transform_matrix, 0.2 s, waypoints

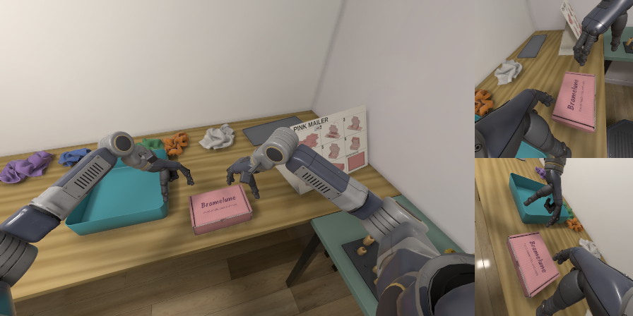R 497 -105 191, -8 -6 -99, 76 64 -10, 93, tips 15 -7 125, 24 101 125, 6 101 125, -10 40 66, -21 39 60. L 550 110 162, -39 -14 -91, -68 71 18, 92, tips 15 6 125, 23 -100 126, 6 -100 126, -10 -40 66, -22 -39 59. Base. Head -10 43. Camera 116 -15 697, 71 -13 -69, -18 -98 0
right matrix: -0.642 0.762 -0.080 0.497 0.766 0.639 -0.062 -0.105 0.004 -0.102 -0.995 0.191; gripper: 0.093; thumb: 0.015 -0.007 0.125; index: 0.024 0.101 0.125; middle: 0.006 0.101 0.125; ring: -0.010 0.040 0.066; little: -0.021 0.039 0.060
left matrix: -0.618 -0.681 -0.393 0.550 -0.691 0.708 -0.142 0.110 0.375 0.184 -0.909 0.162; gripper: 0.092; thumb: 0.015 0.006 0.125; index: 0.023 -0.100 0.126; middle: 0.006 -0.100 0.126; ring: -0.010 -0.040 0.066; little: -0.022 -0.039 0.059
base: 0.000 0.000 0.000
head: -0.181 0.758

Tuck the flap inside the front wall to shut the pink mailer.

done
